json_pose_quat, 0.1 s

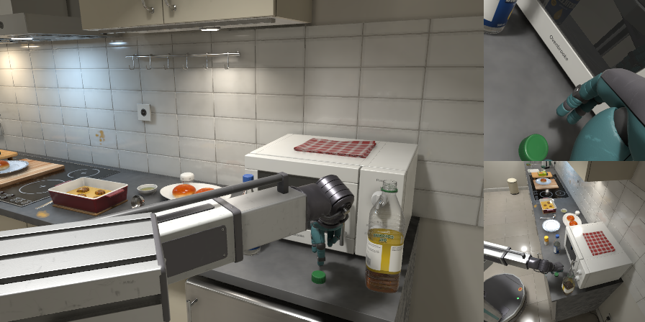R 310 -621 75, 0 -1 -100, 93 -38 0, 51, tips 15 15 122, 24 80 123, 7 81 123, -9 32 78, -18 32 70. Camera -474 -201 565, 93 -26 -27, -28 -96 -2
{"arm": {"position": [0.310, -0.621, 0.075], "rotation": [0.004, 0.830, 0.558, -0.006], "gripper": 0.051, "thumb": [0.015, 0.015, 0.122], "index": [0.024, 0.080, 0.123], "middle": [0.007, 0.081, 0.123], "ring": [-0.009, 0.032, 0.078], "little": [-0.018, 0.032, 0.070]}}

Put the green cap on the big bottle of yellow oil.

{"arm": {"position": [0.311, -0.622, 0.052], "thumb": [0.015, 0.016, 0.122], "index": [0.024, 0.081, 0.123], "middle": [0.006, 0.081, 0.123], "little": [-0.018, 0.033, 0.071]}}
